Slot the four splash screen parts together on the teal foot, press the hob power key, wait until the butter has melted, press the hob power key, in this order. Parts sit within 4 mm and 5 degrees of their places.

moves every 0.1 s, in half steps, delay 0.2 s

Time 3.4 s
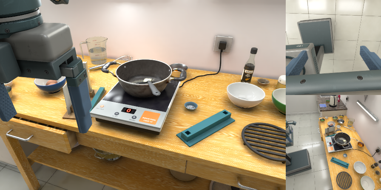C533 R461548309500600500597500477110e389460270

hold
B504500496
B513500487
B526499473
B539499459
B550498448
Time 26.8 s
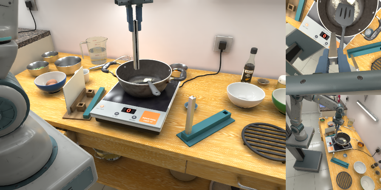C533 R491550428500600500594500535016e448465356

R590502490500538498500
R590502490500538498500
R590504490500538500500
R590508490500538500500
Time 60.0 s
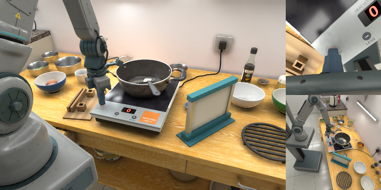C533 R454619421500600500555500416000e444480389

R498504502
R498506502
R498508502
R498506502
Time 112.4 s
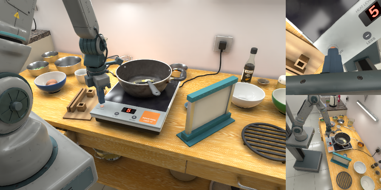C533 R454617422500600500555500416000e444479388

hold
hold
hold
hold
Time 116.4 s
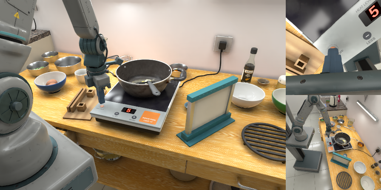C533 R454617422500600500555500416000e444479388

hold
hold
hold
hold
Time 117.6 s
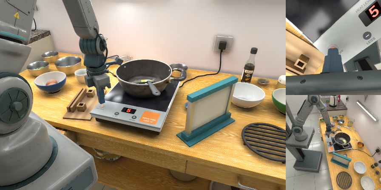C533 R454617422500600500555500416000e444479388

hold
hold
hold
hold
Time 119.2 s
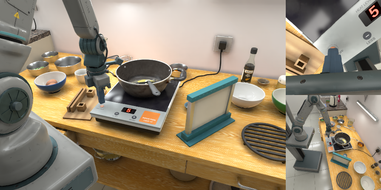C533 R454617422500600500555500416000e444479388

hold
hold
hold
hold
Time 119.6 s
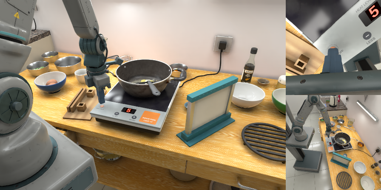C533 R454617422500600500555500416000e444479388

hold
hold
hold
hold
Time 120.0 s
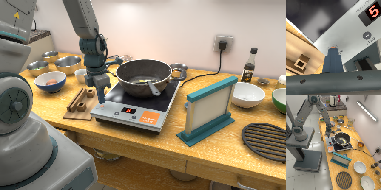C533 R454617422500600500555500416000e444479388

hold
hold
hold
hold
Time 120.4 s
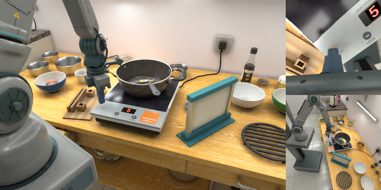C533 R454617422500600500555500416000e444479388

hold
hold
hold
hold
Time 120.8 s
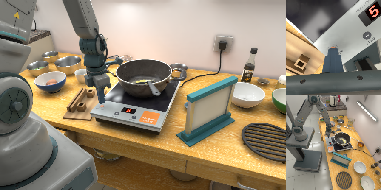C533 R454617422500600500555500416000e444479388

hold
hold
hold
hold
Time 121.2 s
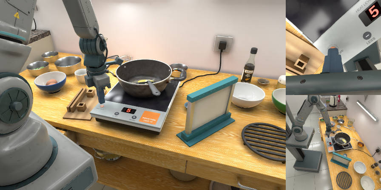C533 R454617422500600500555500416000e444479388

hold
hold
hold
hold
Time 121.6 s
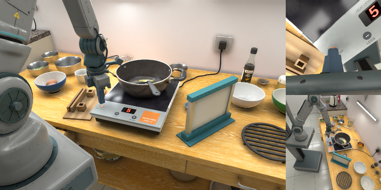C533 R454617422500600500555500416000e444479388

hold
hold
hold
hold
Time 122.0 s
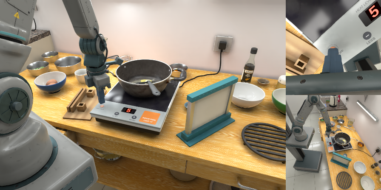C533 R454617422500600500555500416000e444479388

hold
hold
hold
hold
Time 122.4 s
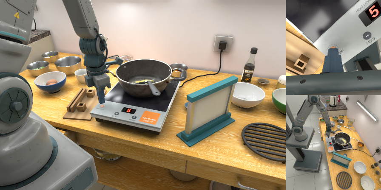C533 R454617422500600500555500416000e444479388

hold
hold
hold
hold
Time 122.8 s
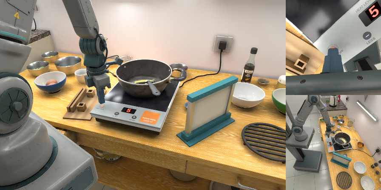C533 R454617422500600500555500416000e444479388

hold
hold
hold
hold
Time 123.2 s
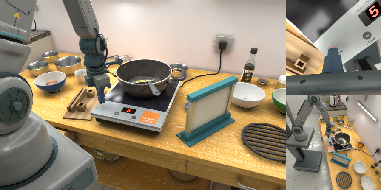C533 R454617422500600500555500416000e444479388

hold
hold
hold
hold
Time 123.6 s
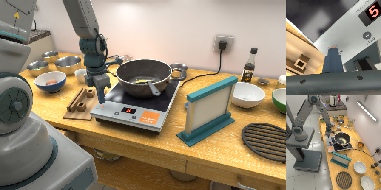C533 R454617422500600500555500416000e444479388

hold
hold
hold
hold
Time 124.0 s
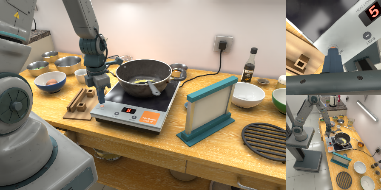C533 R454617422500600500555500416000e444479388

hold
hold
hold
hold
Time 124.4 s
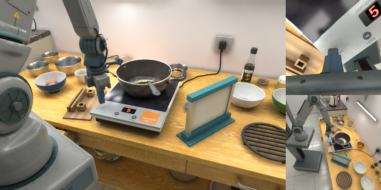C533 R454617422500600500555500416000e444479388

hold
hold
hold
hold
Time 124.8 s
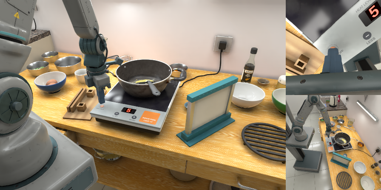C533 R454617422500600500555500416000e444479388

hold
hold
hold
hold
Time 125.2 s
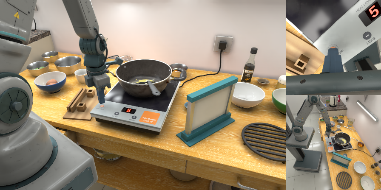C533 R454617422500600500555500416000e444479388

hold
hold
hold
hold
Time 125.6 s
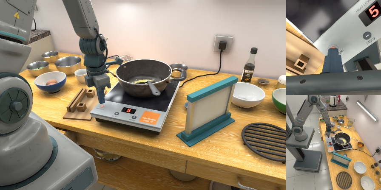C533 R454617422500600500555500416000e444479388

hold
hold
hold
hold
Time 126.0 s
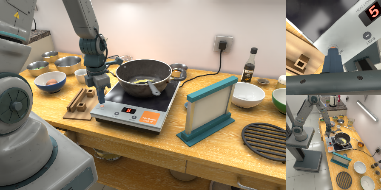C533 R454617422500600500555500416000e444479388

hold
hold
hold
hold
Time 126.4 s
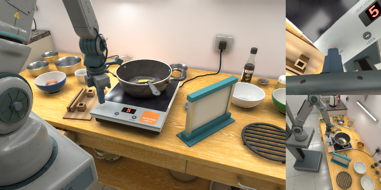C533 R454617422500600500555500416000e444479388

hold
hold
hold
hold
